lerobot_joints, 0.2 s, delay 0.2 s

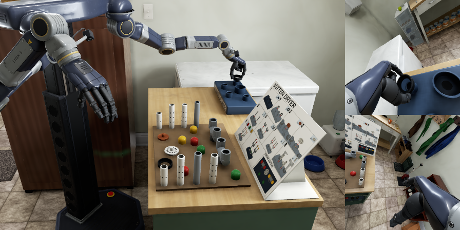R joints 70 79 -47 103 71 -100 19, 464 -361 371, 0 0 -100, 100 0 0, 96, tips 15 -12 123, 21 106 124, 4 106 125, -13 107 122, -28 104 102. L joints 69 66 -53 34 36 -52 18, 476 741 102, 0 0 -100, -56 -83 0, 35, tips 15 -12 124, 15 -79 125, 6 -45 62, -10 -43 56, -22 -42 51. Torso joints 701. Base. Camera 1016 -884 756, -45 75 -48, 86 52 1
{"right_j1.pos": 70.4, "right_j2.pos": 78.7, "right_j3.pos": -47.0, "right_j4.pos": 102.6, "right_j5.pos": 70.7, "right_j6.pos": -99.6, "right_j7.pos": 18.8, "right_grip.pos": 100, "right_thumb_x.pos": 15.0, "right_thumb_y.pos": -12.0, "right_thumb_z.pos": 123.1, "right_index_x.pos": 21.1, "right_index_y.pos": 105.7, "right_index_z.pos": 124.2, "right_middle_x.pos": 4.0, "right_middle_y.pos": 106.3, "right_middle_z.pos": 125.3, "right_ring_x.pos": -12.5, "right_ring_y.pos": 106.7, "right_ring_z.pos": 121.6, "right_little_x.pos": -28.1, "right_little_y.pos": 104.4, "right_little_z.pos": 102.2, "left_j1.pos": 68.6, "left_j2.pos": 65.6, "left_j3.pos": -53.3, "left_j4.pos": 34.3, "left_j5.pos": 36.3, "left_j6.pos": -52.1, "left_j7.pos": 17.8, "left_grip.pos": 36, "left_thumb_x.pos": 14.5, "left_thumb_y.pos": -11.9, "left_thumb_z.pos": 124.1, "left_index_x.pos": 15.5, "left_index_y.pos": -78.8, "left_index_z.pos": 125.4, "left_middle_x.pos": 6.2, "left_middle_y.pos": -44.9, "left_middle_z.pos": 62.4, "left_ring_x.pos": -10.2, "left_ring_y.pos": -43.4, "left_ring_z.pos": 55.8, "left_little_x.pos": -21.9, "left_little_y.pos": -41.6, "left_little_z.pos": 51.2, "t1.pos": 701.1, "forward.pos": 0.0, "left.pos": 0.0, "turn_left.pos": 0.0}

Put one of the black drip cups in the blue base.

{"right_j1.pos": 70.4, "right_j2.pos": 78.6, "right_j3.pos": -47.0, "right_j4.pos": 102.6, "right_j5.pos": 70.7, "right_j6.pos": -99.6, "right_j7.pos": 18.8, "right_grip.pos": 100, "right_thumb_x.pos": 14.9, "right_thumb_y.pos": -12.0, "right_thumb_z.pos": 123.1, "right_index_x.pos": 21.1, "right_index_y.pos": 105.6, "right_index_z.pos": 124.3, "right_middle_x.pos": 3.9, "right_middle_y.pos": 106.3, "right_middle_z.pos": 125.3, "right_ring_x.pos": -12.6, "right_ring_y.pos": 106.7, "right_ring_z.pos": 121.6, "right_little_x.pos": -28.2, "right_little_y.pos": 104.3, "right_little_z.pos": 102.2, "left_j1.pos": 68.9, "left_j2.pos": 64.9, "left_j3.pos": -53.6, "left_j4.pos": 35.7, "left_j5.pos": 35.6, "left_j6.pos": -52.5, "left_j7.pos": 18.8, "left_grip.pos": 21, "left_thumb_x.pos": 15.5, "left_thumb_y.pos": -25.8, "left_thumb_z.pos": 122.4, "left_index_x.pos": 15.9, "left_index_y.pos": -65.5, "left_index_z.pos": 123.6, "left_middle_x.pos": 6.2, "left_middle_y.pos": -44.9, "left_middle_z.pos": 62.4, "left_ring_x.pos": -10.3, "left_ring_y.pos": -43.7, "left_ring_z.pos": 55.6, "left_little_x.pos": -21.4, "left_little_y.pos": -41.2, "left_little_z.pos": 51.6, "t1.pos": 701.0, "forward.pos": 0.0, "left.pos": -0.3, "turn_left.pos": 0.0}
